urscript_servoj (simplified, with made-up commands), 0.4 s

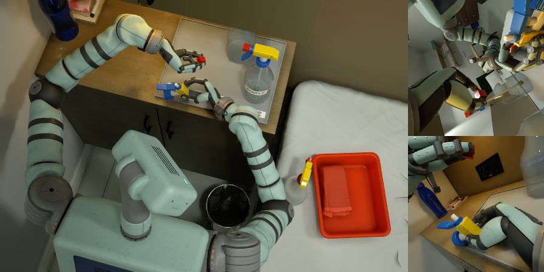R joints 52 27 -16 111 81 -63 78, 572 17 828, -20 94 -29, 98 20 -3, 18, tips 12 27 103, 20 57 105, 4 58 103. L joints 92 48 -40 84 -67 70 33, 619 -18 953, 47 -81 -35, 85 52 -6, 4, tips 13 -27 104, 13 -50 105, 5 -38 53. Torso joints 70. Base. Camera 0 -189 2150, 33 8 -94, 26 -97 0
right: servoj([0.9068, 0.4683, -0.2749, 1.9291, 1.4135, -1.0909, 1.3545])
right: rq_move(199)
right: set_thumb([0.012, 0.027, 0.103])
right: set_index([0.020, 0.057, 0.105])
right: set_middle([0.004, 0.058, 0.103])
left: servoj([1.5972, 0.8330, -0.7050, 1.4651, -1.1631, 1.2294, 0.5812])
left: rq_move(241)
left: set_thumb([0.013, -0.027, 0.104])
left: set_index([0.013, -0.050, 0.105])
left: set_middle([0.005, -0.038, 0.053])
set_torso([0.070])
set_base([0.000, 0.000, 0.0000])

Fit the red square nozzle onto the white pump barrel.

right: servoj([0.9072, 0.4681, -0.2757, 1.9277, 1.4134, -1.0920, 1.3554])
right: rq_move(247)
right: set_thumb([0.015, 0.055, 0.090])
right: set_index([0.018, 0.042, 0.100])
right: set_middle([0.004, 0.043, 0.097])
left: servoj([1.7846, 0.9117, -0.9768, 1.3781, -1.2851, 1.7630, 0.3953])
left: rq_move(255)
left: set_thumb([0.014, -0.040, 0.100])
left: set_index([0.015, -0.038, 0.101])
